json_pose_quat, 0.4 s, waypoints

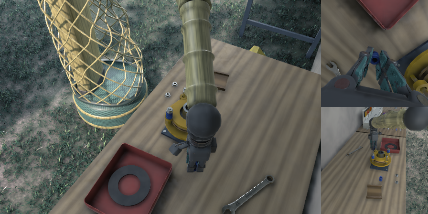R 661 -887 65, 1 1 -100, -20 98 1, 19. Camera 626 -1288 815, -12 63 -77, 98 18 0
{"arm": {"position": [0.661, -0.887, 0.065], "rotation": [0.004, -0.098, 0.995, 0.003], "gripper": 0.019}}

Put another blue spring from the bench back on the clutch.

{"arm": {"position": [0.658, -0.820, 0.187], "rotation": [0.003, -0.277, 0.961, 0.002], "gripper": 0.000}}
